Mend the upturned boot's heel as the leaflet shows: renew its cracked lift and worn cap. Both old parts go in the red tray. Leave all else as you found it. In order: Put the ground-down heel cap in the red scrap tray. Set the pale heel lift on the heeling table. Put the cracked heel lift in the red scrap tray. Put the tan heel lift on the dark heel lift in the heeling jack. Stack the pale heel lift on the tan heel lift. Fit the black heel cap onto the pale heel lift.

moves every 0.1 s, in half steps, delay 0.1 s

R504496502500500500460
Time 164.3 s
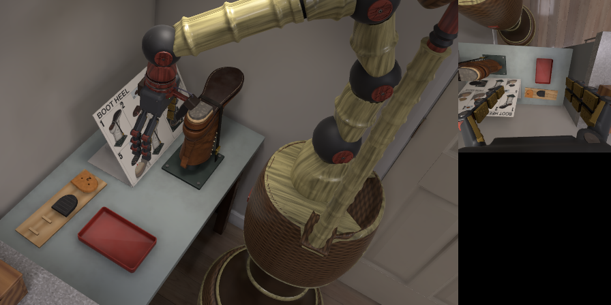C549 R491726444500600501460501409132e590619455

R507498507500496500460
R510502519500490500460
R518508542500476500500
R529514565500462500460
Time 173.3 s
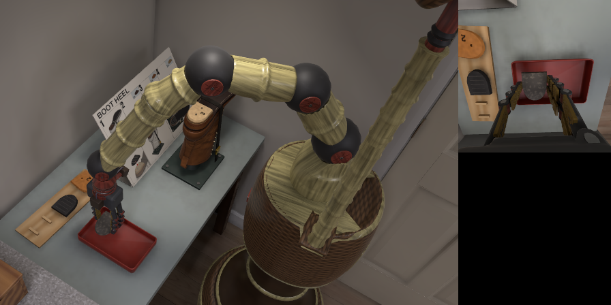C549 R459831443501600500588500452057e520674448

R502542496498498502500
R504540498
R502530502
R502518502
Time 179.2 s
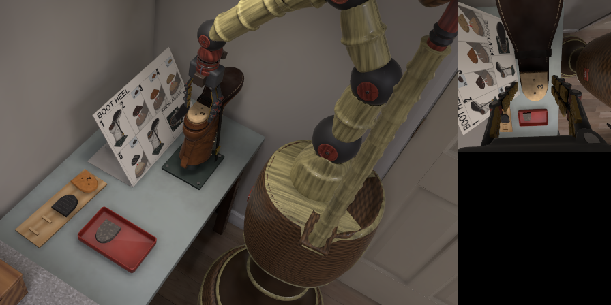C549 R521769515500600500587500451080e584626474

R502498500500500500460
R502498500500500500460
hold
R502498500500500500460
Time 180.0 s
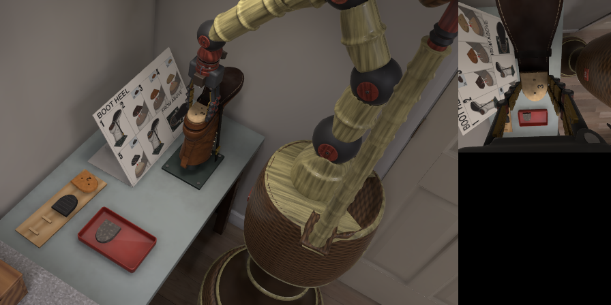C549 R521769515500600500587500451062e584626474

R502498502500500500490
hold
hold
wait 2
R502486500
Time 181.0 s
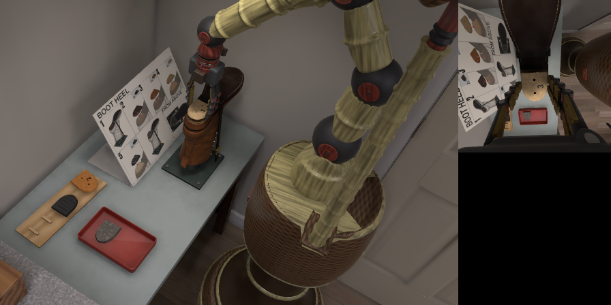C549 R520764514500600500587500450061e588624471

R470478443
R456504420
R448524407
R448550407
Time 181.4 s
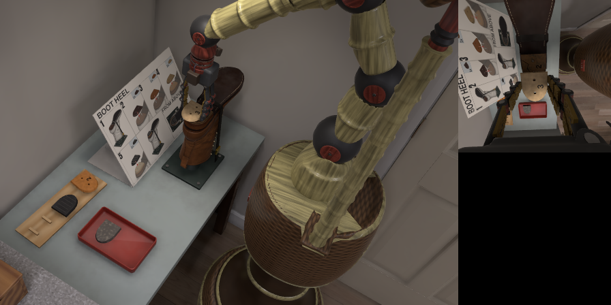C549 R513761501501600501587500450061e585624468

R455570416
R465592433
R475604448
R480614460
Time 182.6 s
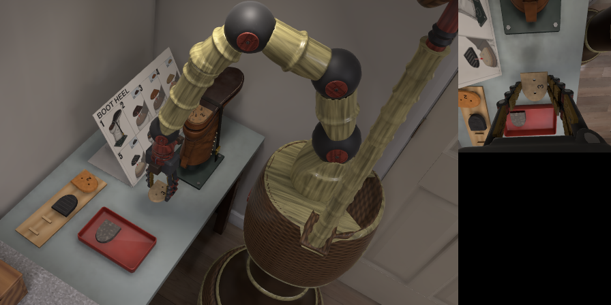C549 R495826470501600500587499451061e533661465

R501566494
R502546500
R502532502
R502520502
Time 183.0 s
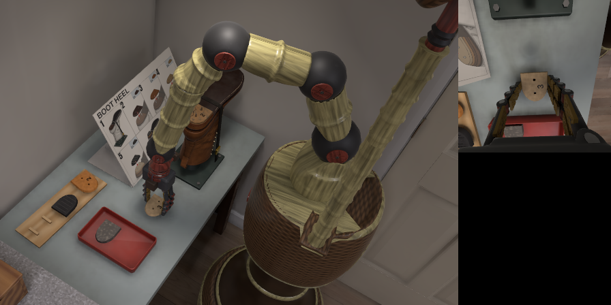C549 R495839468501600500587500451061e527670465

R502514502
hold
hold
R502502502500500500512
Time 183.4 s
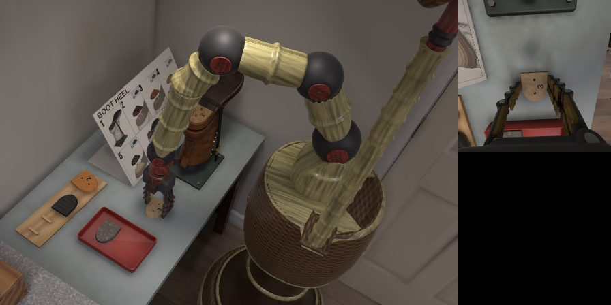C549 R495842468500600500587500451061e526672466

hold
hold
hold
R502502502
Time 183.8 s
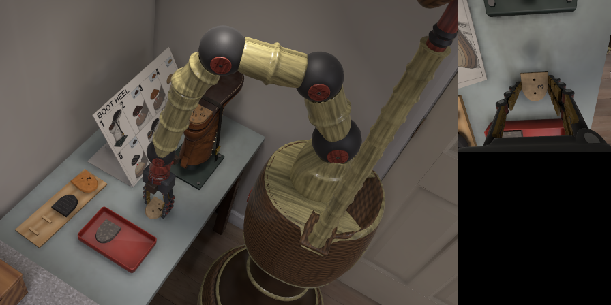C549 R495842469500600500587500451068e526672466

hold
hold
hold
R504488500
R504474500
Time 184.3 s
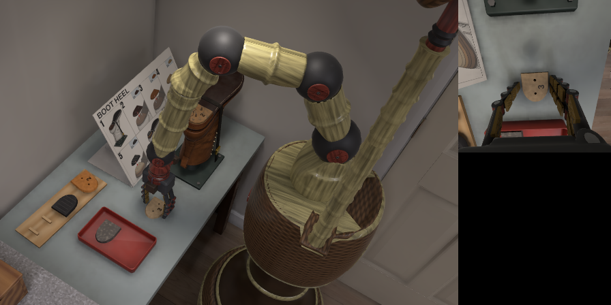C549 R495842469500600500587500451073e526671466

R502448502
R505426506500500502510
R510402515
R517388524
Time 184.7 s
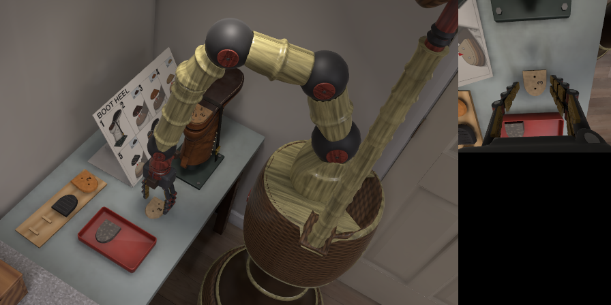C549 R495831469499600500587501451073e534660466

R519378530
R522376534
R522376534
R522376534
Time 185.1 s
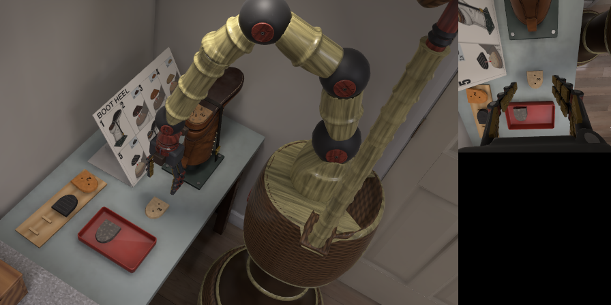C549 R499806476499600500587501451083e552642467

R520376534
R520376536
R524378538
R527380546
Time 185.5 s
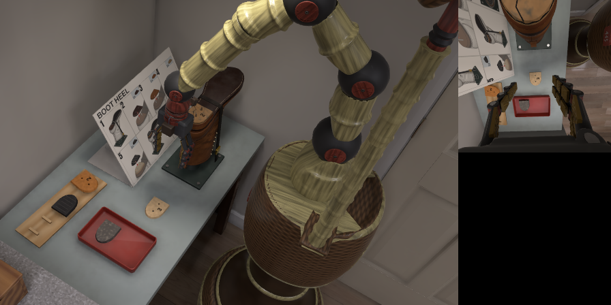C549 R502781483499600500587501451083e572629467

R536392561
R542408576
R551432591
R556456599
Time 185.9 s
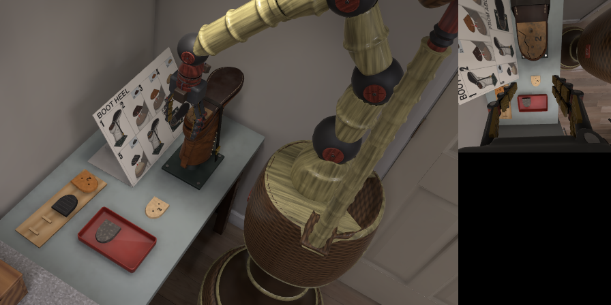C549 R510760496499600500587501451083e588623467

R551484591
R544504574
R529522547
R517530524
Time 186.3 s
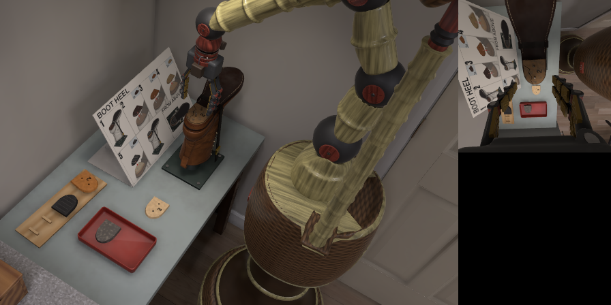C549 R519758513499600500587500450083e590623470

R507528509
R502518504
hold
R504500500
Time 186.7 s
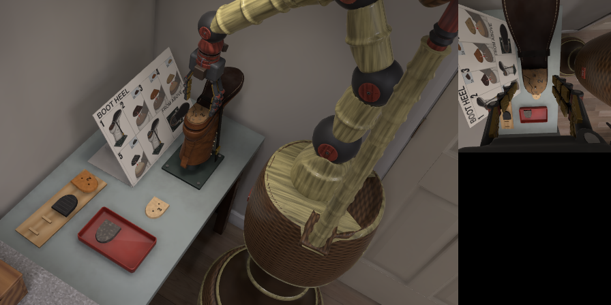C549 R520763515500600500587500450083e587624472

hold
hold
hold
R502508500
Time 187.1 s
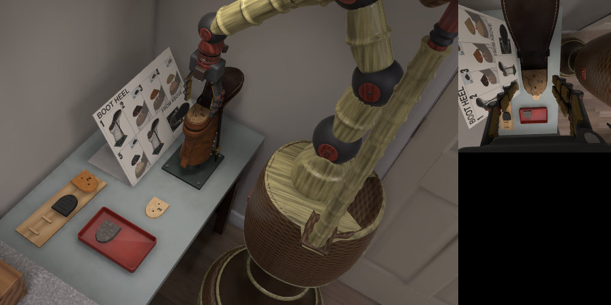C549 R521763515500600500587500450083e587624472

R502518500498498500500
R504528500
R502530500
R502524500
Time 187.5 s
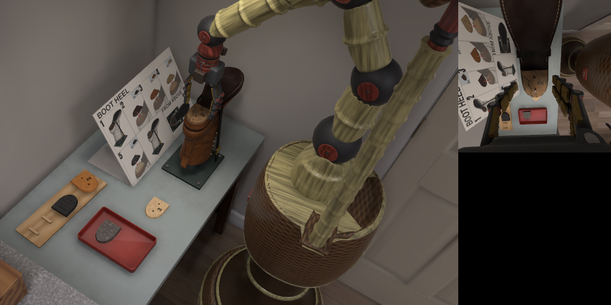C549 R521768515500600499587500451083e584625474

R502514500
hold
hold
hold
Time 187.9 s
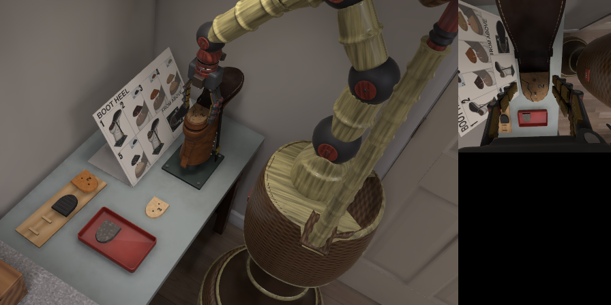C549 R520771515500600499587500451083e583626475

R502498500500500500460
R502498500500500500460
R502498500500500500460
hold
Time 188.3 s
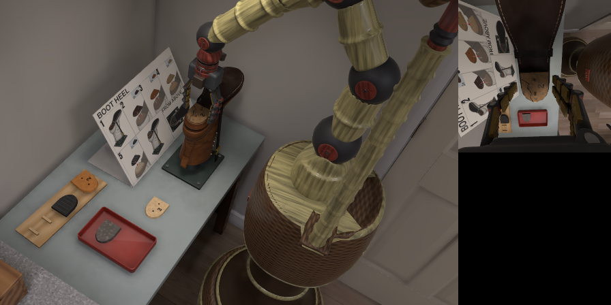C549 R520771515500600500587500451080e582626475

R504496500500500500460
R504496500500500500460
R502496500500500500460
R502498502500500500490
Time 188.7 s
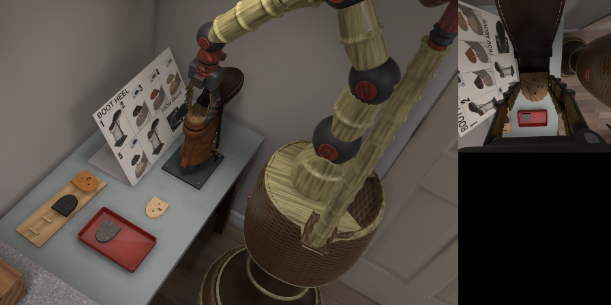C549 R521771515500600500587500451065e583626475

R502498502500500500490
R502498500500500500490
hold
hold
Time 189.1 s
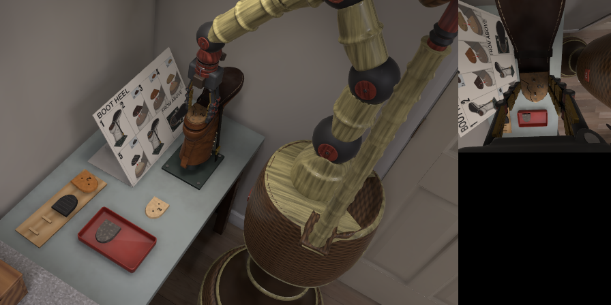C549 R520771515500600500587499451065e582626475

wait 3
R502484500
R502470500
R502454498
R499448492
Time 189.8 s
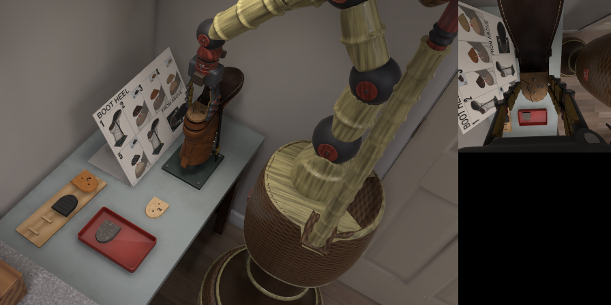C549 R520766515500600500587500451065e585625473

R487454471
R475468448
R460490422
R450512403
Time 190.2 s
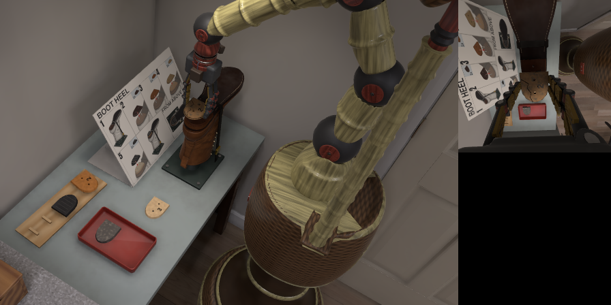C549 R515760505501600501587500451065e588623468

R447538393
R447554395
R452570402
R455580410
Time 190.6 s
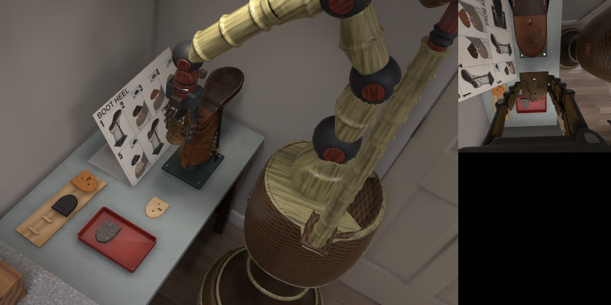C549 R504770483501600501587499451065e576627465

R457588414
R457588414
R457588414
R457586414
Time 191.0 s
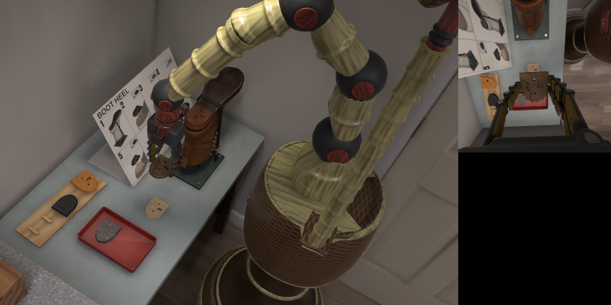C549 R494789465501600501587499451065e558636461

R457588412
R457588414
R457588414
R457586416
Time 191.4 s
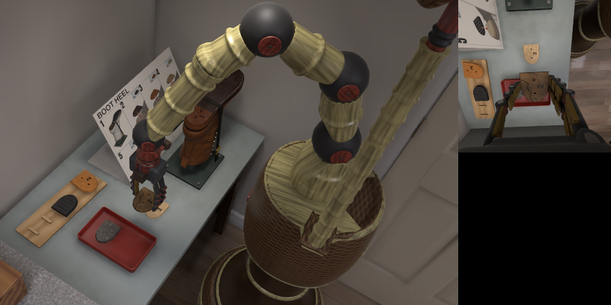C549 R485808447501600501587499451065e541649451

R462578425
R470568439
R482556462
R492546481
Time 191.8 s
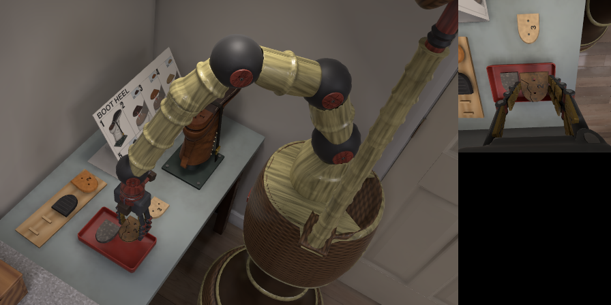C549 R478823433501600500587499451065e531662443

R497530494
R500518500
R500506502
hold
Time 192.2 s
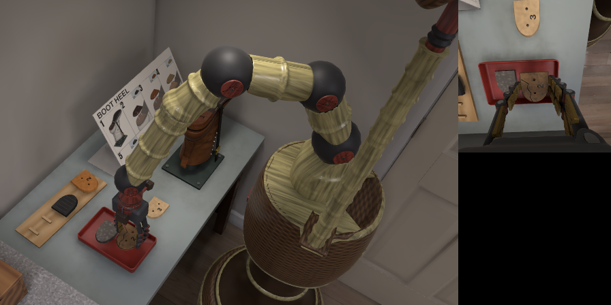C549 R477828432500600500587500451065e528666442

hold
hold
R502508502500498500500
R502520502
R504534500
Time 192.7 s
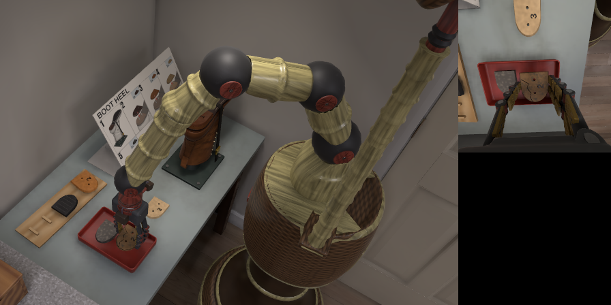C549 R477831433500600500588499452065e527668442

R502540500502500502500
R504538502
R502530502
R502518502
